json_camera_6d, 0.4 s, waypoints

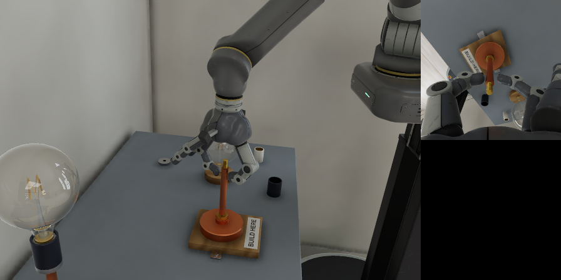R 32 86 936, -4 90 44, -81 -29 52, 24, tips 0 -25 157, 30 125 157, 0 23 160, -30 125 157. Base. Camera 656, 4 -90 -44
{"arm": {"position": [0.032, 0.086, 0.936], "rotation": [-0.591, 0.331, -0.736, -0.806, -0.290, 0.516], "gripper": 0.024, "thumb": [0.000, -0.025, 0.157], "index": [0.030, 0.125, 0.157], "middle": [0.000, 0.023, 0.160], "ring": [-0.030, 0.125, 0.157]}, "base": [0.000, 0.000, 0.000]}

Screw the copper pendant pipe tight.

{"arm": {"position": [0.032, 0.087, 0.934], "rotation": [0.249, 0.432, -0.867, -0.968, 0.076, -0.241], "gripper": 0.024, "thumb": [0.000, -0.024, 0.157], "index": [0.030, 0.124, 0.157], "middle": [0.000, 0.023, 0.159], "ring": [-0.030, 0.124, 0.157]}, "base": [0.000, 0.000, 0.000]}
